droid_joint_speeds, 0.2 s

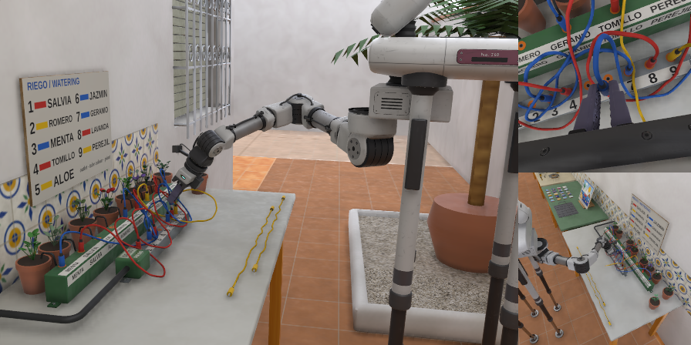R joints 47 102 -101 111 63 -61 72, 831 59 133, 57 2 -82, 5 -100 1, 13. Torso joints 652. Base. Camera 89 1435 592, 31 -92 -23, -95 -32 2

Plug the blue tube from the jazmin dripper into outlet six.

[0.05, -0.33, -0.30, 0.00, -1.06, 0.40, 0.24, 1.00, -0.009, 0.000, 0.000, 0.00]
